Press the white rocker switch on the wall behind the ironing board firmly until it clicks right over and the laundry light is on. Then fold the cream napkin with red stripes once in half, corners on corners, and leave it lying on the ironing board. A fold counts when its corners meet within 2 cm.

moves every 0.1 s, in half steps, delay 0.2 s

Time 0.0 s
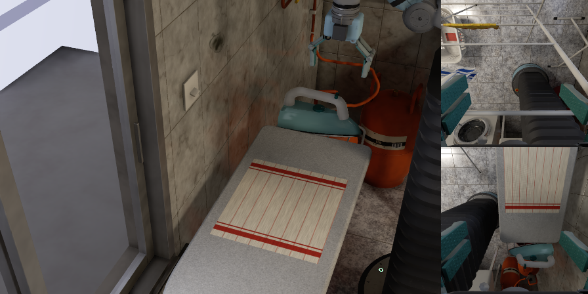C537 R572680573500600500408500538120e584610631 L683680459500600500408500538120e705641512

hold
R498500501
R490504503501498502500
R476508504500494506500
R458514507499490513500
R441520510499486519500
R424526510500484523500
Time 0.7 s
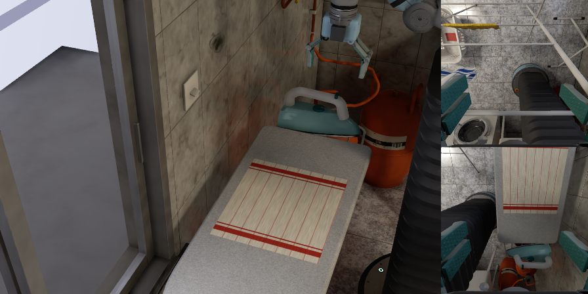C537 R570681574498600500407498536120e582612632 L683680459500600500408500538120e705641512

R411532509501484527500
R401536510501484533500
R394538508500482539500
R388540506501484543500
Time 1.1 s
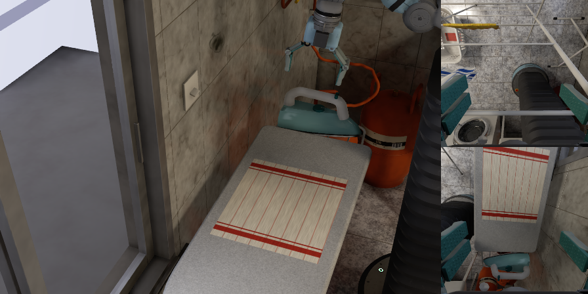C537 R554686576484599498405484526120e575622635 L683680459500600500408500538120e705641512

R388542506502488547500
R388542507503492549500
R397540509505496550500e479618506
R408538512507500550500e490622501
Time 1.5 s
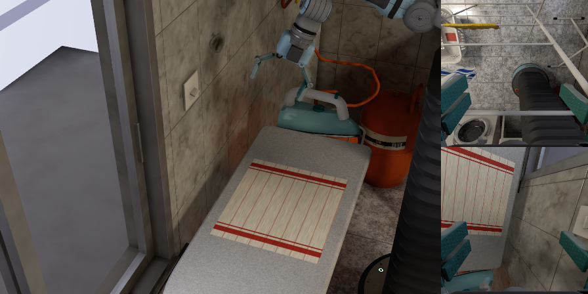C537 R534694577461592496409462516120e566641639 L683680459500600500408500538120e705641512

R421536515508506552500e498628494
R439534519509510549500e509628489
R456532522511514547500 Le499508498
R473528524510518545500
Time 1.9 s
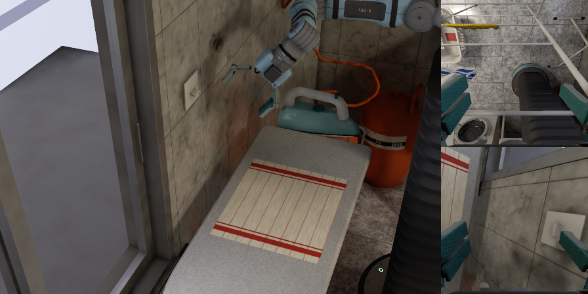C537 R512703579433574497426434511120e564667639 L683680459500600500408500538120e705640512

R490524525511520541500
R507522525511522534500
R517520524513522532500
R527516524514522527500
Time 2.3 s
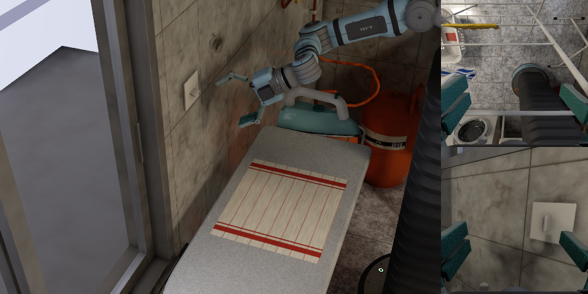C537 R503710584412546512455411512120e569691635 L683680459500600500408500538120e705641512

R530510521510520522500
R531508516509518518500
R528506513508516514500
R523504508505512511500
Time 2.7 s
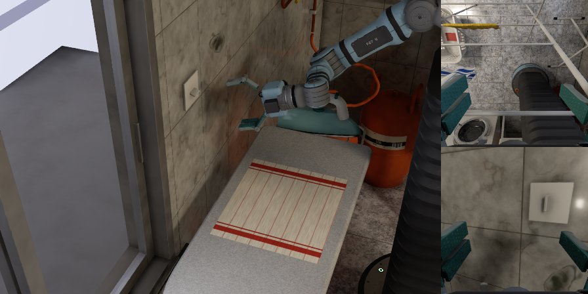C537 R508714589408527528475404510120e578708630 L683680459500600500408500538120e705641512

R516502506504508507500
hold
R502500501
hold
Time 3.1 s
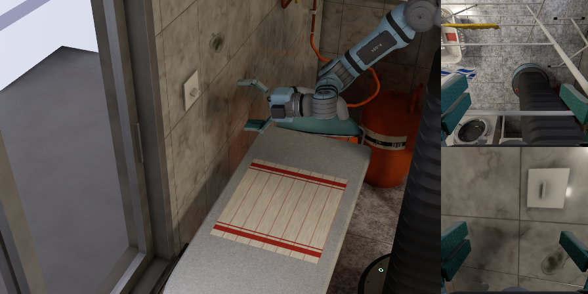C537 R513715591409518537483402507120e584715626 L683680459500600500408500538120e705641512

hold
R487496497501500502460
R473492493501502502460
R456490489500502500460
R444488486
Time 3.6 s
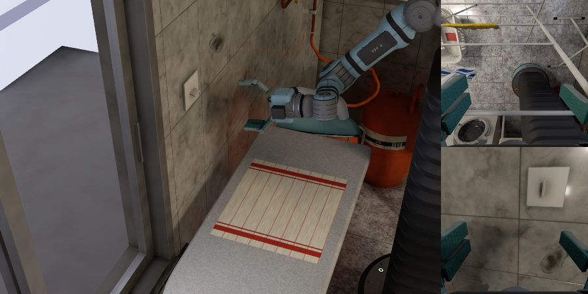C537 R512715591409517538484401507120e584715625 L683680459500600500408500538120e705641512

R438486484500496500500
R438484484
R443486488498496501460
R448488493498496501460
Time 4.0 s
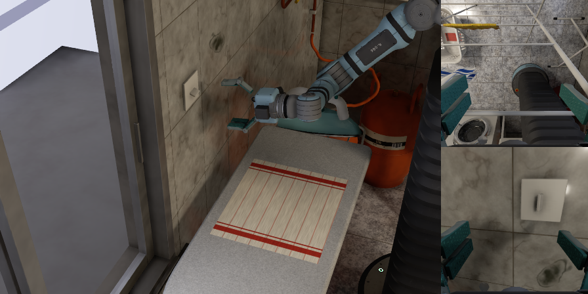C537 R501712588410517539484401506109e580712619 L683680459500600500408500538120e705641512

R457492501500496500460
R465496507499498498460
R473496509500498500460
R473502509499500498464
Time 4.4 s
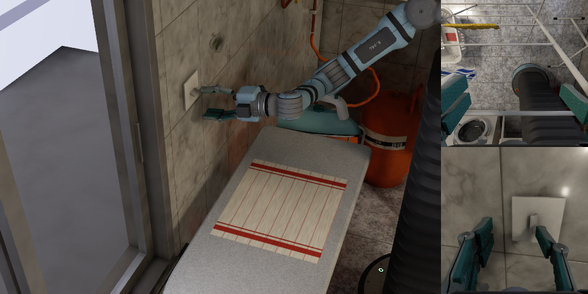C537 R489710587409517538485401507053e577708613 L683680459500600500408500538120e705641512

R475510509
R481516505
R485512504 L482498503
R483496507
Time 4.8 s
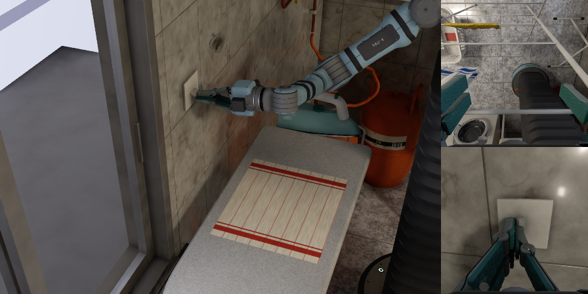C537 R486705588409514538487401506000e575705612 L685680459499600500408499538120e705641512

R485492506
R485490506
hold
R485492506
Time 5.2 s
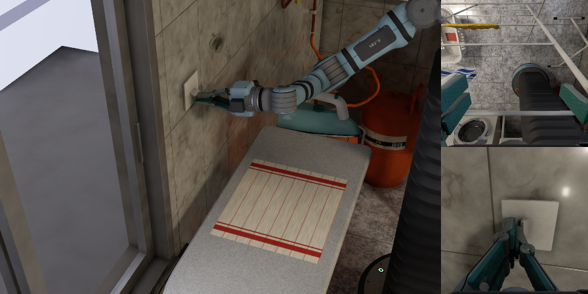C537 R486707588409518538484402507000e575705613 L684680459500600500408500538120e705641512

hold
hold
hold
hold
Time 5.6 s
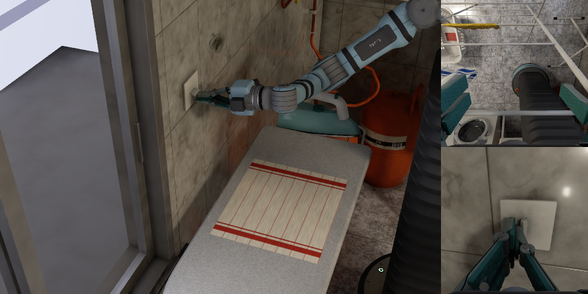C537 R486706588409518538483402507000e575705613 L684680459500600500408500538120e705641512

R491496505501500504500
R498498501502500506500
R505508497502500508500
R511514493505500509500
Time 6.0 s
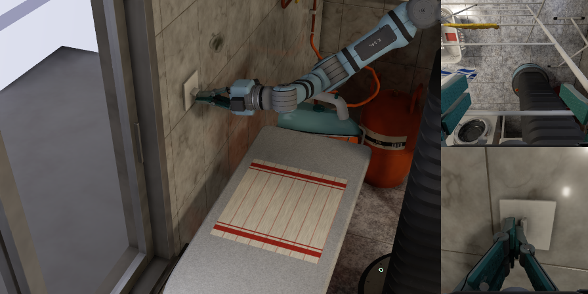C537 R486706588409518538484402507000e575705613 L684680459500600500408500538120e705641512

R507518496505500511500
R500518500505498511500 L504500499
R491512505504498507500 L502500499
R484506509503498505500
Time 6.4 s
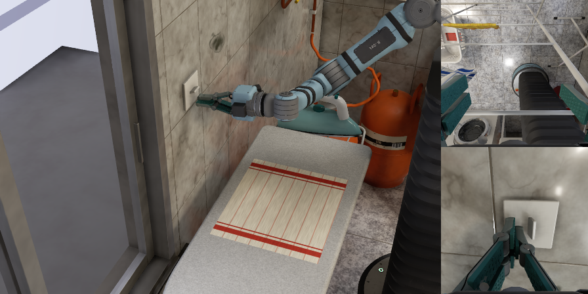C537 R487708587409512539489401505000e577708612 L683680459500600500408500538120e705642512

R484498509
R487494506501500502500
R494490502
R500488500
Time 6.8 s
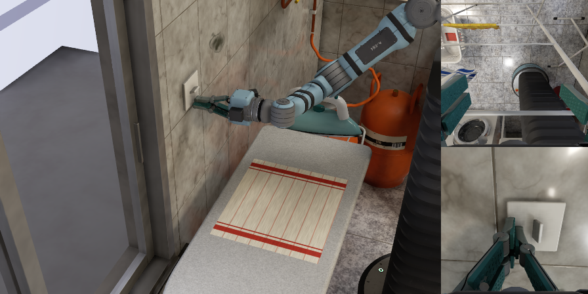C537 R485710588408505538495400502000e578708612 L683680459500600500408500538120e705642512

R502484499
R502486499
R502488499
R501492502
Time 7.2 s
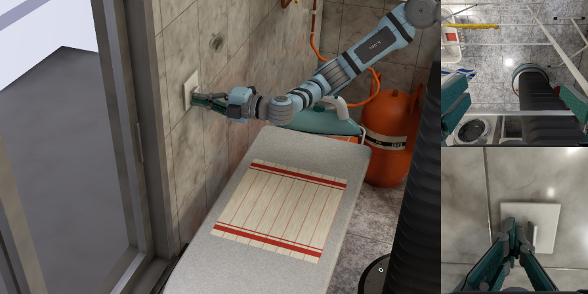C537 R484707588408505538496400502000e577707611 L683680459500600500408500538120e705642512

R499496502
hold
L502500499
R502498499
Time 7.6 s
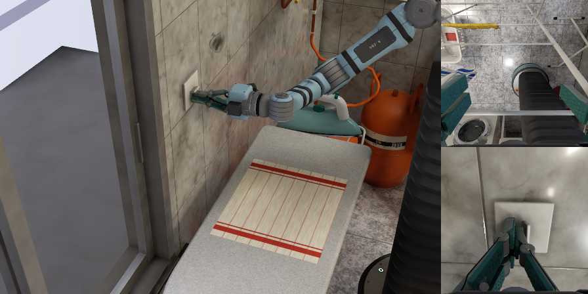C537 R484706588408505538496400502000e576707612 L683680459500600500408500538120e705642512

R504498499
R512500497499498496500
R523504492496496493540
R540508487492496488540
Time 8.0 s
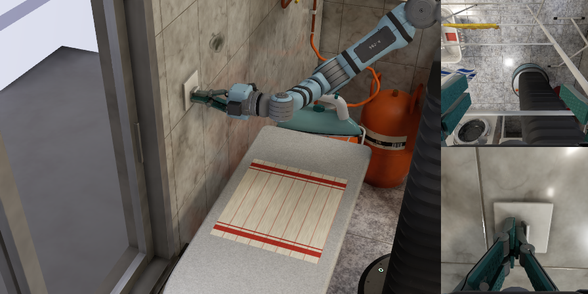C537 R484706588408505538496400502000e576707612 L683680459500600500408500538120e705642512

R555516487491496484540
R561530490488498480538
R561540496487502475500
R558548499485504469500
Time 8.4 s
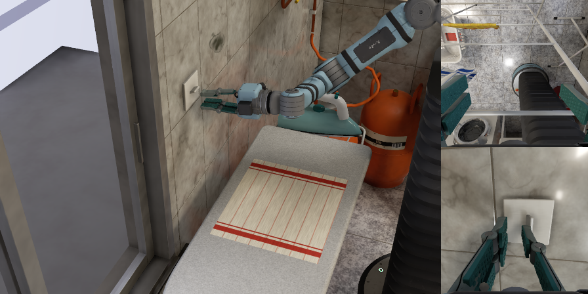C537 R492708586407514534487401506031e577709616 L683680459500600500408500538120e705642512

R554552502486504464500
R553552504488502462500
R551550505488502462500
R551548505488504462500
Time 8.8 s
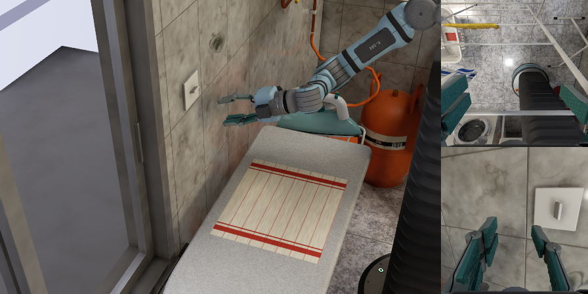C537 R505717585413537533467407516050e578710620 L683680459500600500408500538120e705642512

R551548505490504461500
R551548505491502461500
R549550505491502459500
R549550505491502459500
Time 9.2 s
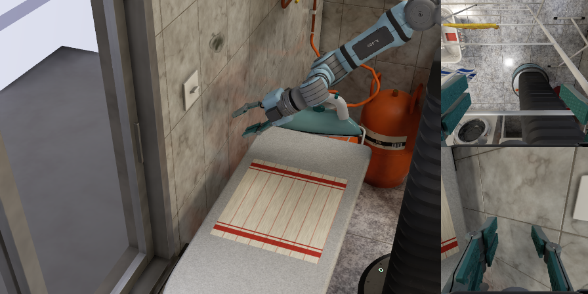C537 R515728586426561530444421523050e577708624 L683680459500600500408500538120e705642512

R549550505491502459500
R549550503491502461500
R551552503491502461500
R551552503491502461500
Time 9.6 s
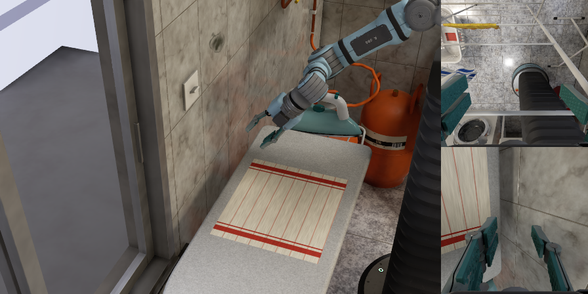C537 R526738587446580526425441528050e575704629 L683680459500600500408500538120e705642512

R553554504489502459500
R553556504488502462500
R553558504488502464500
R546562502485504469500
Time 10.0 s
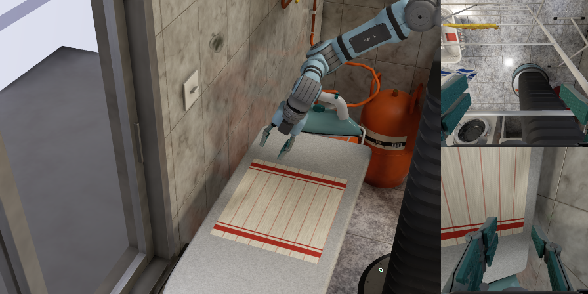C537 R537750588471593521412465532050e574702632 L683680459500600500408500538120e705642512

R539566500483504474500
R530566496482504480500
R524562496482504486500
R515548496481504493500
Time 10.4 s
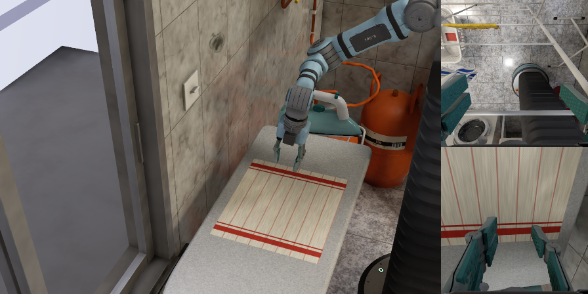C537 R546764589493599512407489536050e576703636 L683680459500600500408500538120e705642512

R510532497484500496500
R506516498
hold
hold
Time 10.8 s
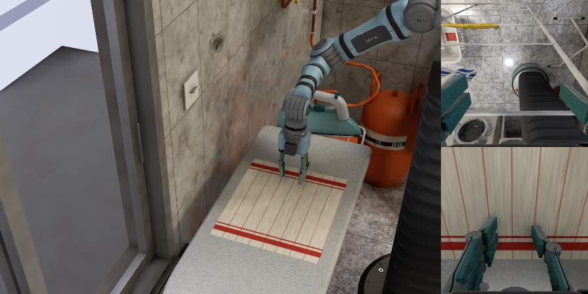C537 R550774588501600500408501538050e578705639 L683680459500600500408500538120e705642512

R500498500
R500500500
R502508499
R502514501501502502500
R502516501
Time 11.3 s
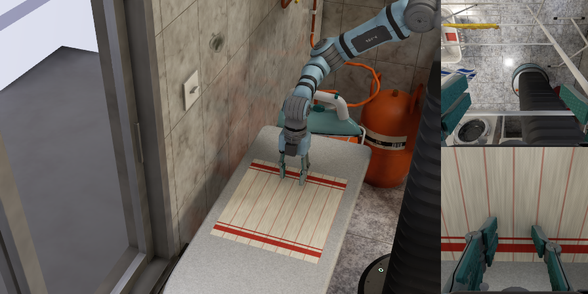C537 R550775588501600499407501538050e579705640 L683680459500600500408500538120e705642512

R500516500
R500510500
R500506500
hold
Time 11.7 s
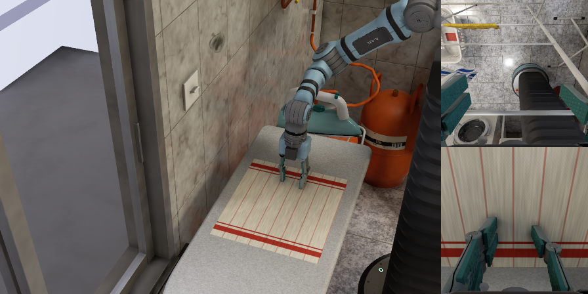C537 R551779588500600499408500539050e580707639 L683680459500600500408500538120e705642512

R500504500
hold
R501504502
R505504511
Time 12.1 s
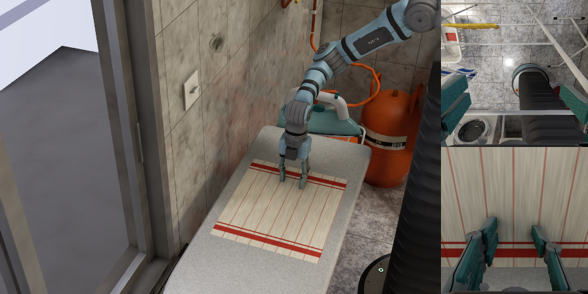C537 R551779588500600499408500538050e580708639 L683680459500600500408500538120e705642512

R510504522
R514504536
R519504547
R520504551
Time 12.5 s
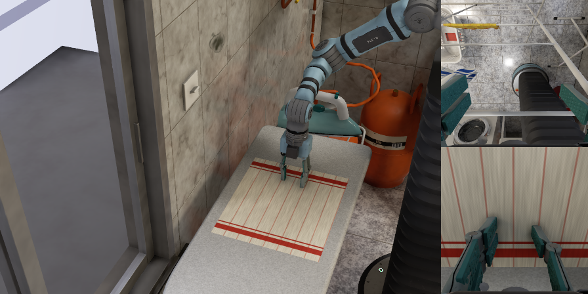C537 R552779590499600499408500538050e580706641 L683680459500600500408500538120e705642512

R519504549
R517504541
R513504532
R507504519
